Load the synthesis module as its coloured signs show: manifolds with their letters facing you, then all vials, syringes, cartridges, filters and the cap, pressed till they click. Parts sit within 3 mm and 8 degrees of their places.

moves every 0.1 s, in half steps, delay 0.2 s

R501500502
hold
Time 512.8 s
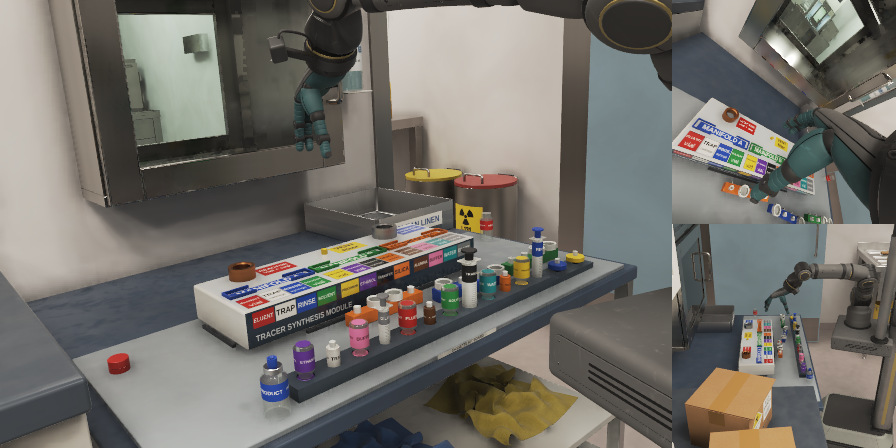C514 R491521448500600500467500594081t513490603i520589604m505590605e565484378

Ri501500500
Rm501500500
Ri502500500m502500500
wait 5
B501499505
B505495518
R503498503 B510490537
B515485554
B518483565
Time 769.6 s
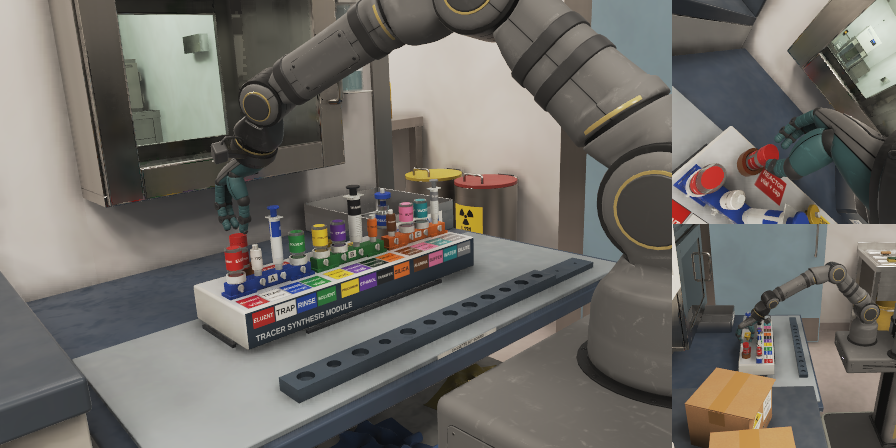C514 R458550467500600500438500579023t513521605i520557606m506557605e539480405

Rt500504500i500494500m500495500
Rt500505500m500495500
Rt500501500i500498500m500499500
R500502500t500505499i499497499m499497499
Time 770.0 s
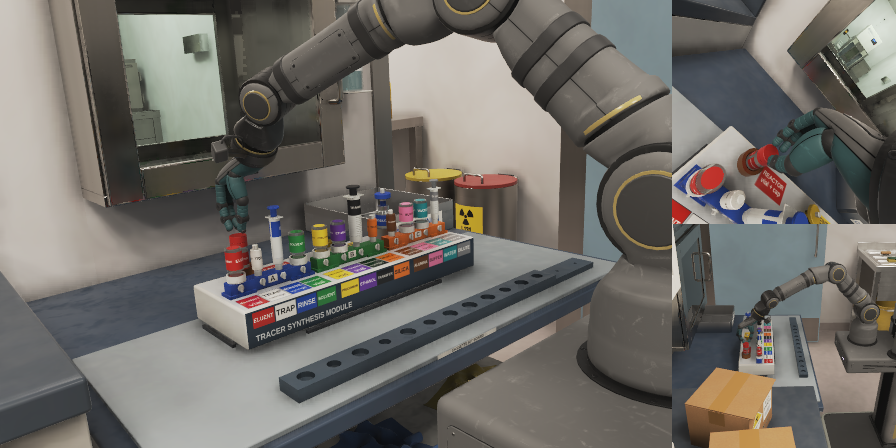C514 R458550467500600500438500579011t513527605i520550606m506551605e539480405

Rt500502500i500500499m500499500
Rt500504499i500499499m500498499
R501502502t501507498i500497499m500497499
R501506502t500499500i500501500m500500501
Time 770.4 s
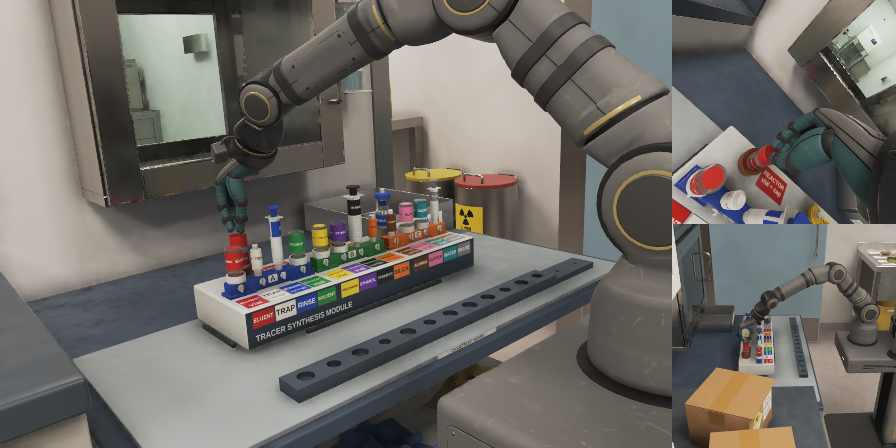C514 R458551467500600500438500579004t513531604i520546605m505548605e538481405

R501512502t500498501i500502501m500501501
R501518502
R503522500
R503528500
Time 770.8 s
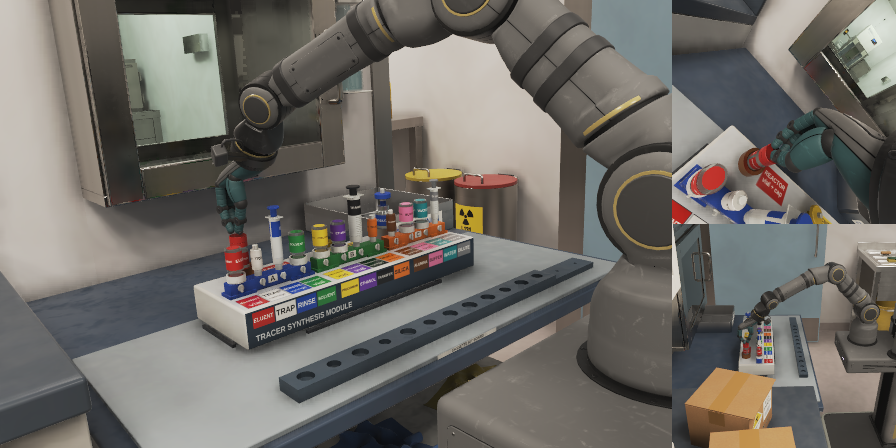C514 R458552467500600500438500579002t513532604i520547605m505547605e538481405

R501532502t499499500
R501534502t499498500
Rm500502501
hold
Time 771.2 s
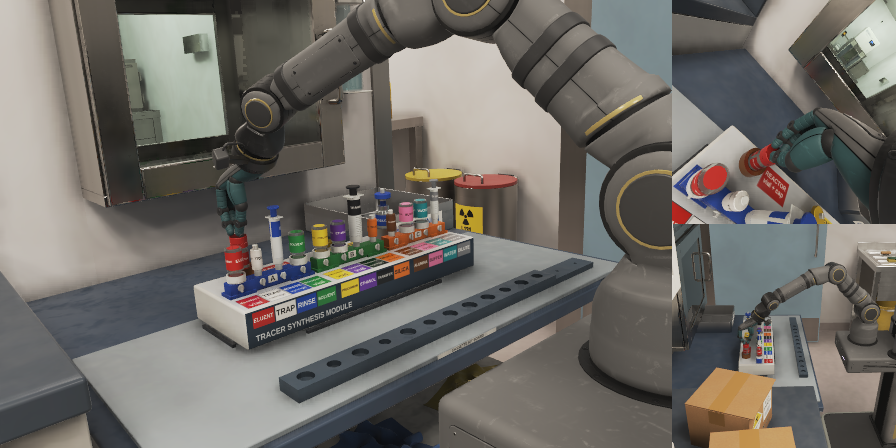C514 R458552467499600501438499579002t513532604i520547605m505547605e538481405

Rt499499501i501502501
Rt500501500i500499500m500500501
R503528500t500506498i500497499m500498499
R503514500t501511496i499495498m500496498
R503498500t501510497i499496499
R504484499t500498500i500504501m500506501
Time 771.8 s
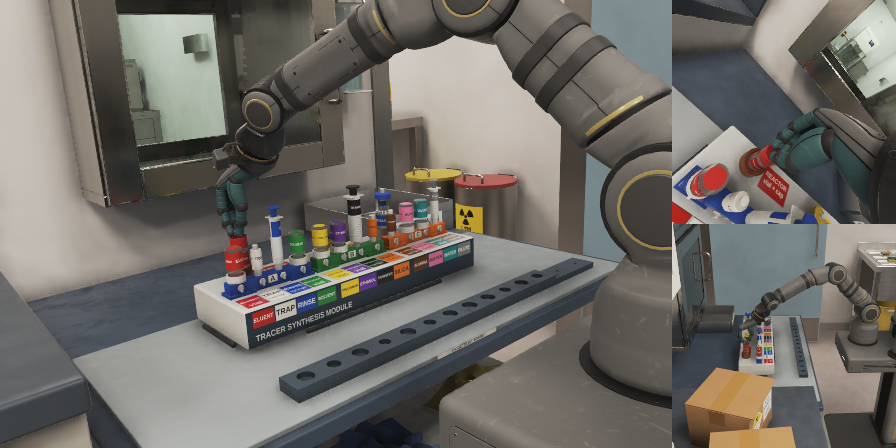C514 R458552467499600501438499579001t513532604i520546605m505545604e538481405

R509470495t499479503i501518502m501520503
R526448484t499469502i502526501m500528502
R547432469t500472501i500524499m500523500
R570420453i499514499
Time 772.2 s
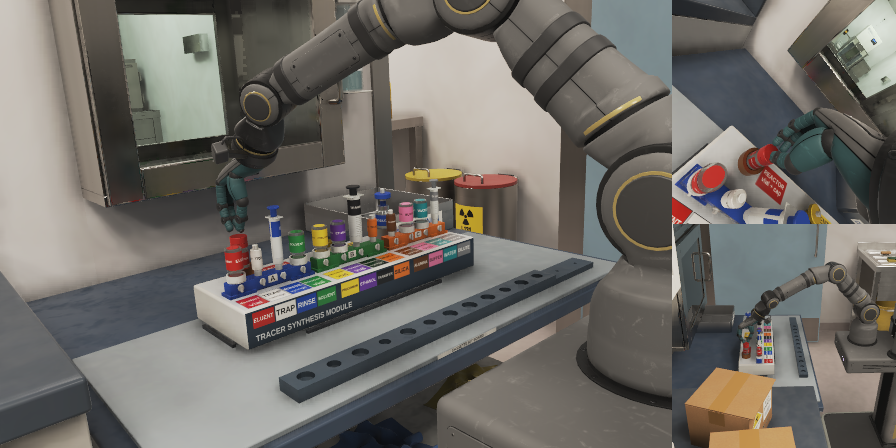C514 R459550466500600500438500579018t513526604i520556606m506557606e539480405

R584420441
R594426435
R600436430
R603454427
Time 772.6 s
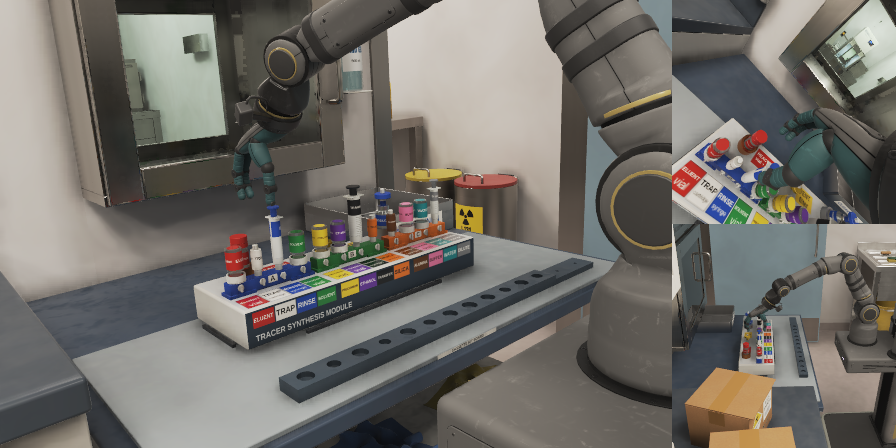C514 R470537458499600500438499579058t513504604i520574605m506574605e549471397

R602474429
R585490443
R559498459
R532500479
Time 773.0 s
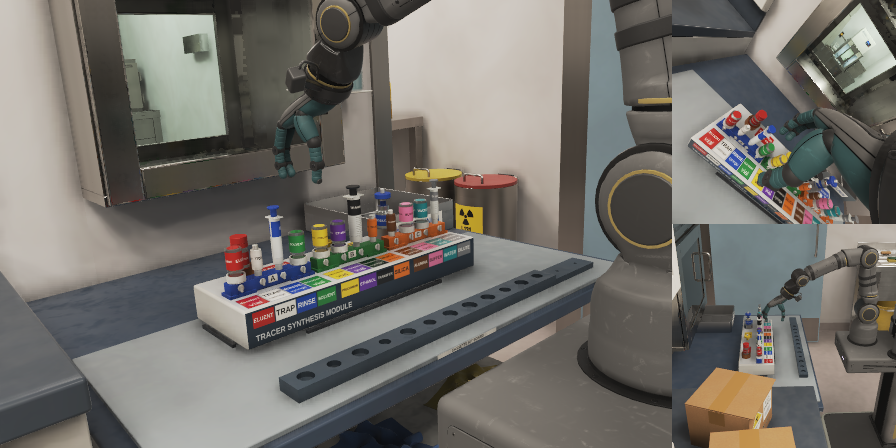C514 R488529446499600500438499579058t513504604i520575605m506575605e564463381

R514502491
hold
hold
R500500503
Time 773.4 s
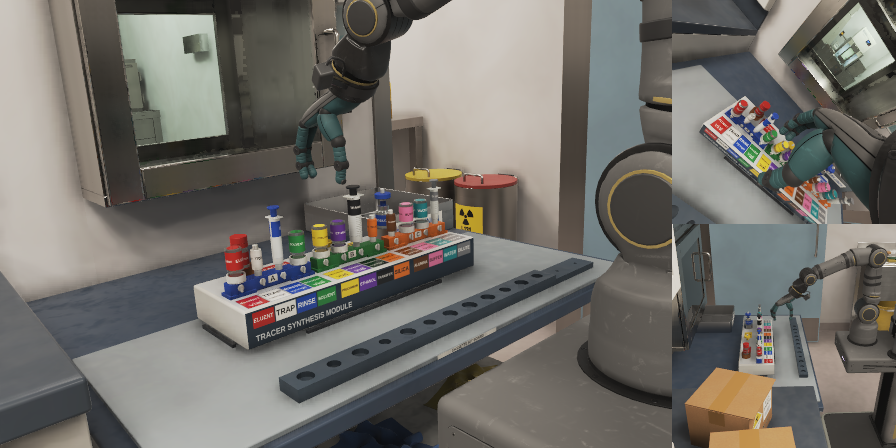C514 R494529442500600500438500579058t513504604i520575605m506575605e569463373

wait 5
R500502503
hold
hold
hold
hold
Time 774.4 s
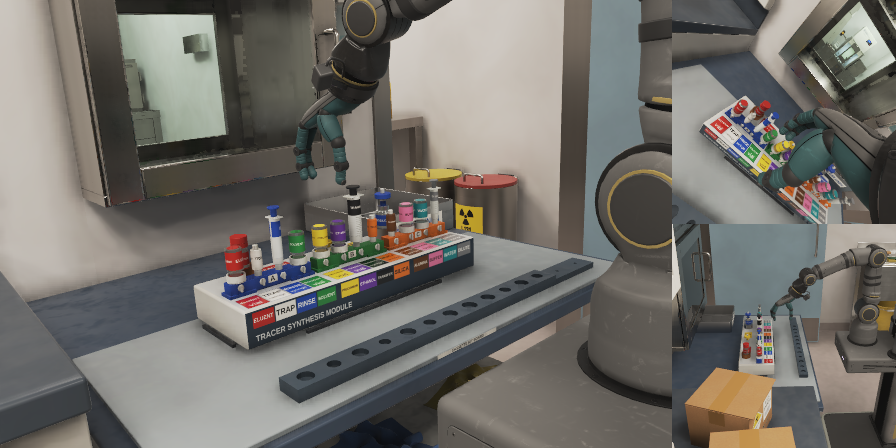C514 R493529442500600500438500579058t513504604i520575605m506575605e569463373

hold
hold
hold
hold
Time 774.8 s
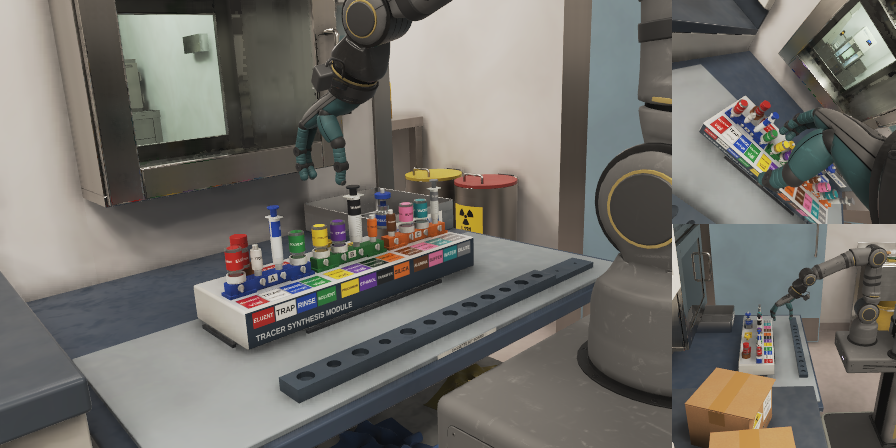C514 R493529442500600500438500579058t513504604i520575605m506575605e569463374

hold
hold
hold
hold
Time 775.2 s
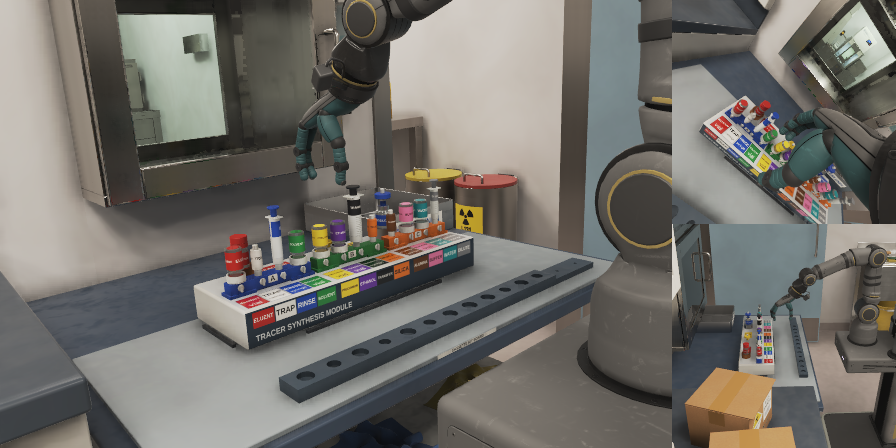C514 R493529442500600500438500579058t513504604i520575605m506575605e569463374

done
